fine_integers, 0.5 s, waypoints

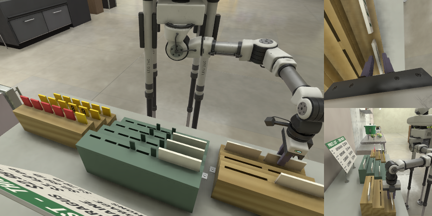R 690 366 69, 0 0 -100, -95 31 0, 25. Base. Camera 1110 -39 623, -77 -3 -64, -5 100 1
69041,36558,6918,18431,-25394,-32,2493,0,0,0

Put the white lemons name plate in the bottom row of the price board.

69022,36548,6950,18405,-25339,128,0,-9,21,2
